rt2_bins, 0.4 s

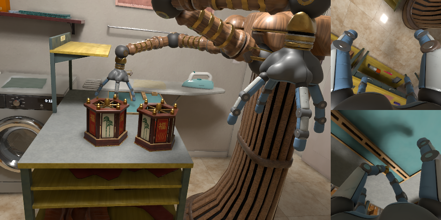R 741 -304 72, 9 1 -100, -14 99 0, 10, tips 0 -15 178, 116 0 177, 0 14 178, -117 0 177. L 202 655 340, 0 0 -100, 0 -100 0, 195, tips 0 110 179, 110 0 179, 0 -110 179, -110 0 179. Base. Camera 511 1218 544, -6 -94 -33, -99 2 10

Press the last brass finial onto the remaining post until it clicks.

0 88 169 175 129 128 102 255 128 128 128 128 128 128 128 128 128 128 128 128 128 128 128 128 128 128 0 128 128 128 128 128 128 128 128 128 128 128 128 128 128 128
